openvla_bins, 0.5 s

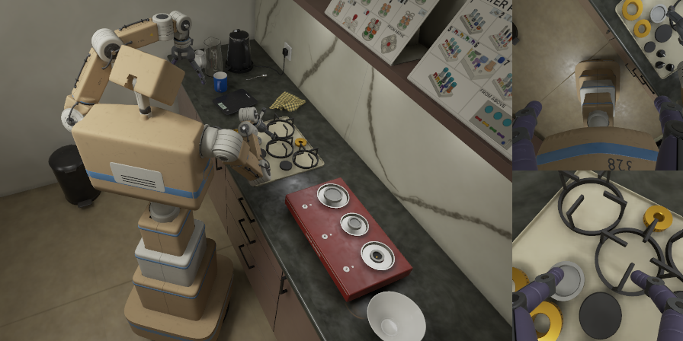R 41 -180 1896, 32 25 91, 80 44 -40, 78, tips 0 -47 146, 0 47 146. L -285 -375 1579, -3 70 72, 97 19 -14, 126, tips 0 75 146, 0 -74 147. Base. Camera 1333, 3 -70 -72

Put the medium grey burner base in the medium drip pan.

96 129 160 129 119 118 158 128 128 128 128 128 128 128 128 128 128 128 128 255 128 128 128 128 128 128 128 128 128
